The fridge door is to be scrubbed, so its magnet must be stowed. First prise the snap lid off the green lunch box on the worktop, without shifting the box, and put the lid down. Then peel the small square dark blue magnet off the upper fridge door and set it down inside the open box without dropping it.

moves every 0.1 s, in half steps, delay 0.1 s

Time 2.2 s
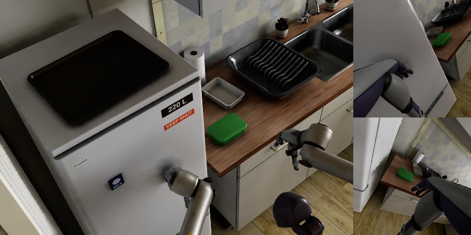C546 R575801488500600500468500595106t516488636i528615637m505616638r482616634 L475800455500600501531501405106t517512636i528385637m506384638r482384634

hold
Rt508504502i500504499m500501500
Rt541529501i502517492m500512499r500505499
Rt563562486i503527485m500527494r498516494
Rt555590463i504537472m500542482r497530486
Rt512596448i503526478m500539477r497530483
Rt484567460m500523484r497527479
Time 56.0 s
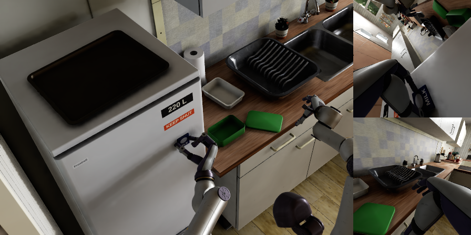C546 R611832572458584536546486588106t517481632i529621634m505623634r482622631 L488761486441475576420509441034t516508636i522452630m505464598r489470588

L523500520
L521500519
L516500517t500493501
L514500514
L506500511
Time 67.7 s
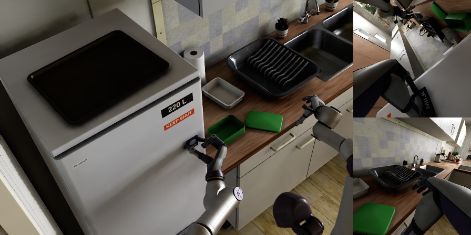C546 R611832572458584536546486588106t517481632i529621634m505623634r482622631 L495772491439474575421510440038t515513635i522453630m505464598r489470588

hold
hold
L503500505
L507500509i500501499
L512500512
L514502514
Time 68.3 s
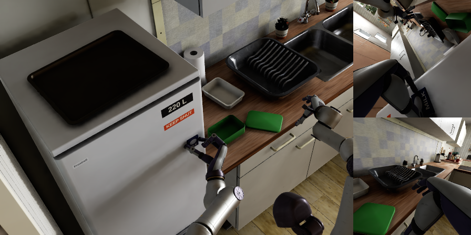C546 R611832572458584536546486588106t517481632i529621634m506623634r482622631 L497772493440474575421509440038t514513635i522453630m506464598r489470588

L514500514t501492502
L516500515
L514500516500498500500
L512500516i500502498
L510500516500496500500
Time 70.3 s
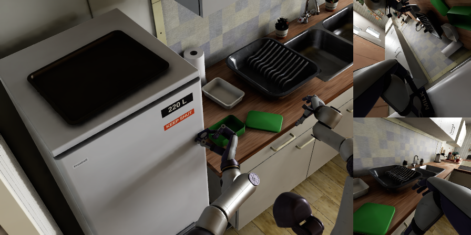C546 R611832572458584536546486588106t517481632i529621634m506623634r482622631 L505771501430475567429511431039t513513635i522452629m505464598r489470588

L510500514502496498500
L506498513502496498500
L504498513500496498500
hold
hold
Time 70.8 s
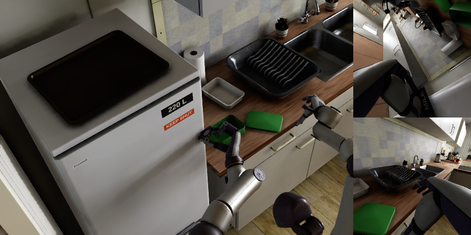C546 R611832572458584536546486588106t517481632i529621634m506623634r482622631 L507771504427475564432513428039t512513635i522452629m505464598r489470588

hold
hold
L497500508500494500500
L496500514500486500500
L495500517502480502500
L491500519502476502500
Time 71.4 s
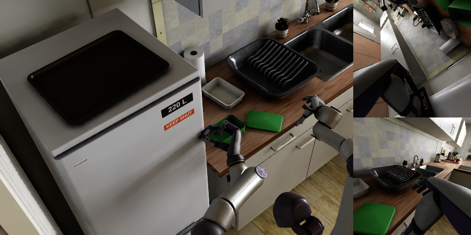C546 R611832572458584536546486588106t517481632i529621634m505623634r482622631 L506771505423475559437513423039t512513635i522451629m505464598r489470588

L493500517500476500500
L494500513500480500500
L495500509500488500500
hold
hold
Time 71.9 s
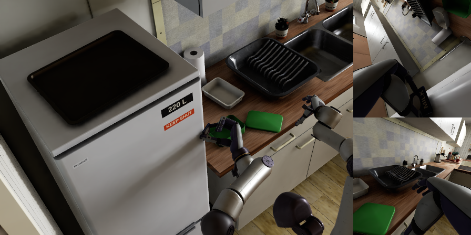C546 R611832572458584536546486588106t517481632i529621634m506623634r482622631 L505771507414475544452513413040t512513635i522451630m505464598r489470588

L500500500
L505500497
L513500494
L518500491
L522500489
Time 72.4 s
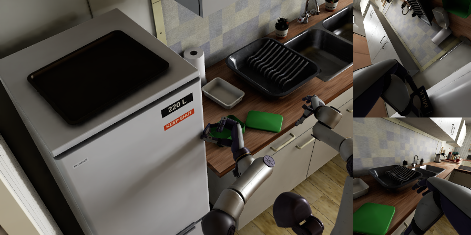C546 R611832572458584536546486588106t517481632i529621634m505623634r482622631 L507771506414475545451513414039t513512635i522450630m505464598r489470588

L520500489
L513500492
hold
hold
hold
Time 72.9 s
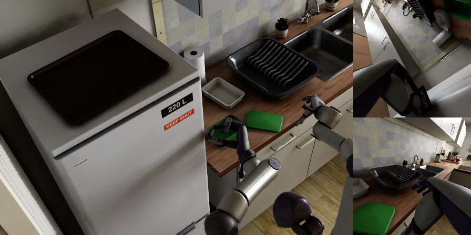C546 R611832572458584536546486588106t517481632i529621634m506623634r482622631 L510771504414475545451513414039t513512635i522450630m506464598r489470588

L506506513500504500500
L514514526498510498500
L522524544499516496500
L530534555497520493500
L535542564495522493500
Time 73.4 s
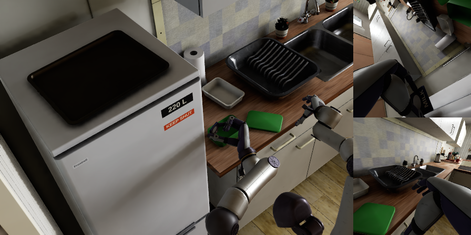C546 R611832572458584536546486588106t517481632i529621634m505623634r482622631 L515776514419478554443514419039t513512635i522450630m505464598r489470588

L533542564495524493500
L534546566495526493500
L533546564493524491500
L530548565494524489500
L528546565494524489500
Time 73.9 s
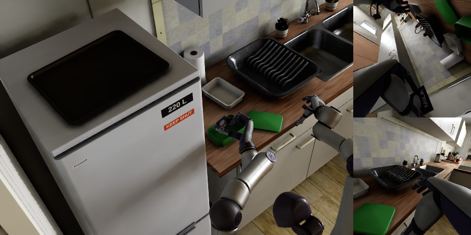C546 R611832572458584536546486588106t517481632i529621634m506623634r482622631 L524789532431487571428515432039t513512635i522450630m506464598r489470588

L526546567492524487500
L524544566492526487500
L522544570492526485500
L522544570490526484500
L519542572488526484500
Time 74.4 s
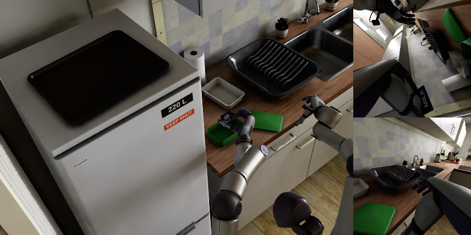C546 R611832572459584536546486588106t517481632i529621634m506623634r482622631 L531802551448501585417521449039t514512635i522450630m506464598r489470588

L517538573489528482500
L515536573485528481500
L512536569482526483500
L507542562476520486500
L502554553471516489500
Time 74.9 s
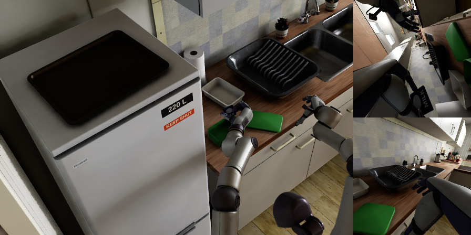C546 R611832572459584536546486588106t517481632i529621634m506623634r482622631 L535814571470523593411528464039t514512635i522450630m505464598r489470588

L500562538469510493500
L500572526468502495500
L502568514468496497500
L499564508468490499500
L493546503472482500500
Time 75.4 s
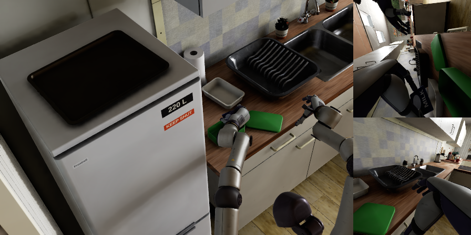C546 R611832572458584536546486588106t517481632i529621634m506623634r482622631 L535833577472551582412520457039t514512635i522450630m506464598r489470588

L486532502475474502500
L482518499481470503500
L480512499488468502500
L482504499494474501500
L488502500496482501500
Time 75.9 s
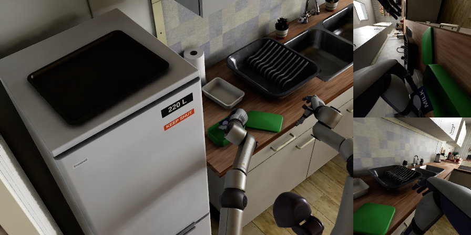C546 R611832572458584536546486588106t517481632i529621634m505623634r482622631 L529839575453562563425511434039t514512635i522450630m506464598r489470588

hold
hold
L500498500
hold
L500500500500498500500
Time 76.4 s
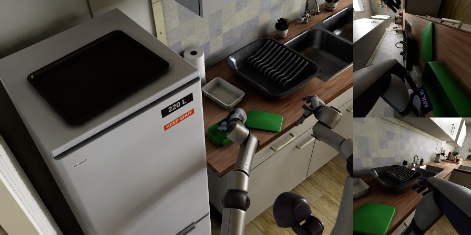C546 R611832572458584536546486588106t517481632i529621634m505623634r482622631 L528839575451562561428510431039t514512635i522450630m506464598r489470588

hold
L502500500500500500500
hold
hold
L497510504
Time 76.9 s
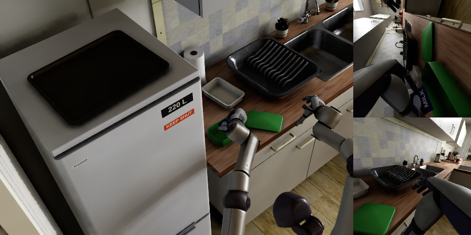C546 R611832572458584536546486588106t517481632i529621634m506623634r482622631 L529839575450562560428510431039t514512635i522450630m505464598r489470588

L493522507
L490536513500502500500
L490544515
L490550515
L490548513
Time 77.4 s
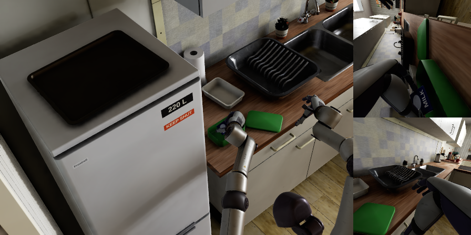C546 R611832572458584536546486588106t517481632i529621634m506623634r482622631 L526849578451563561428510432039t514512635i522450630m506464598r489470588

L492544511
L495540509
L497530506
L497524504
L498518502
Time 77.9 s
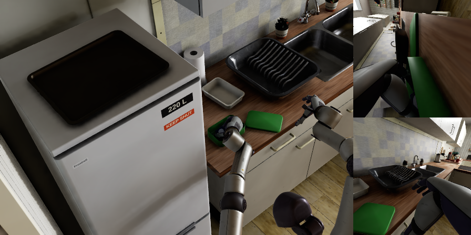C546 R611832572458584536546486588106t517481632i529621634m505623634r482622631 L525858581451563561428509432039t514512635i522450630m506464598r489470588

L498514502500500500500
L498510500
L500508502
hold
L500504500
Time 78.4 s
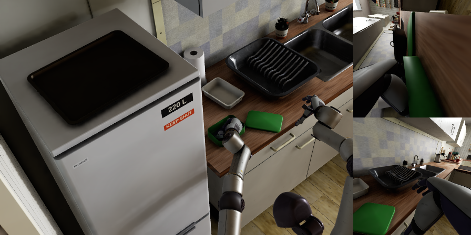C546 R611832572458584536546486588106t517481632i529621634m505623634r482622631 L525860581451563560428509432039t513512635i522450630m506464598r489470588

hold
hold
Lt499508498i500498502
Lt499511496
Lt499512495i500497502
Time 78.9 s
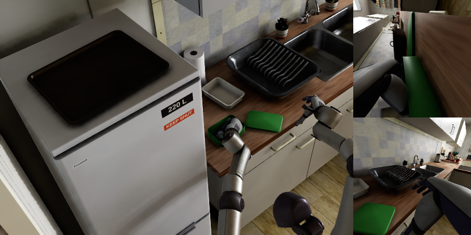C546 R611832572458584536546486588106t517481632i529621634m506623634r482622631 L525860581451563560428509432045t512517633i523449632m505464598r489470588

Lt500513494i500499501
Li500500499
Lt500505497i500501499
Lt499500499
L500502502500500500500t498496501
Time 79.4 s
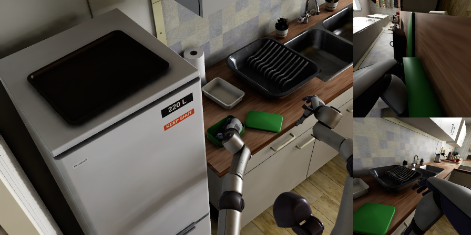C546 R611832572458584536546486588106t517481632i529621634m505623634r482622631 L525861581451563560428509432056t511528628i523448631m505464598r489470588

Lt499496502
Lt502497501
Lt504499501
L500500502t504499501
Lt503499501
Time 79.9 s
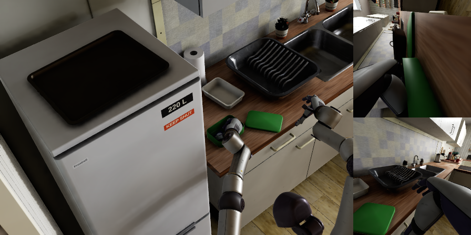C546 R611832572458584536546486588106t517481632i529621634m505623634r482622631 L525861581451563560428509432051t513523631i523448631m506464598r489470588

Lt502499501
Lt501498501
L502494502t501498501
L504488501502500500500
L506478501
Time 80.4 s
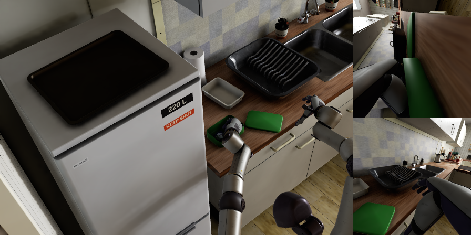C546 R611832572458584536546486588106t517481632i529621634m506623634r482622631 L525860581451563560427509432048t514521632i523448631m506464598r489470588

L504466499502500498500i500501501
L505456493502500498500i500502500
L508448489
L510440485i500500501
L511432479500500502500
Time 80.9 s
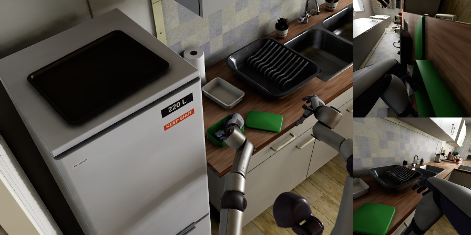C546 R611832572458584536546486588106t517481632i529621634m506623634r482622631 L527848578452562561428511432047t515520632i522450632m505464598r489470588

L509424469498502502500
L512426459498504502500i500499501
L509426453498506502500
L512430449495508503500
L509442457495508503500
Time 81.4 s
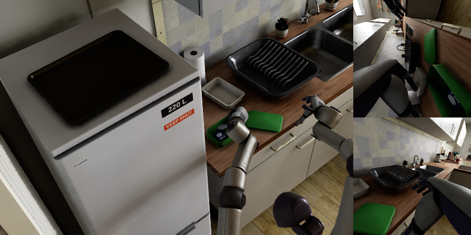C546 R611832572458584535546486588106t517481632i529621634m505623634r482622631 L530828568453562562424508435048t515520632i523448634m505464598r489470588

L505460470
L502480484498502500500
hold
L500502500498500500500
hold
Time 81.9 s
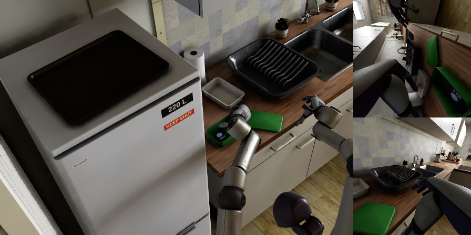C546 R611832572458584536546486588106t517481632i529621634m506623634r482622631 L531822564454563562423506437048t515520632i523448634m505464598r489470588

L500500500
hold
hold
hold
hold
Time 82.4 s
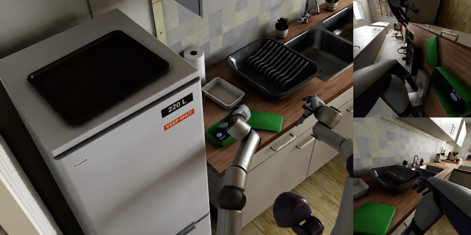C546 R611832572458584536546486588106t517481632i529621634m506623634r482622631 L531822564454563562423506437048t515520632i523448634m505464598r489470588

hold
hold
hold
hold
hold
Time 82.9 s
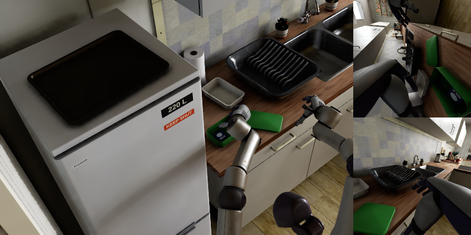C546 R611832572458584536546486588106t517481632i529621634m506623634r482622631 L531822564454563562423506437048t515520632i523448634m505464598r489470588

done
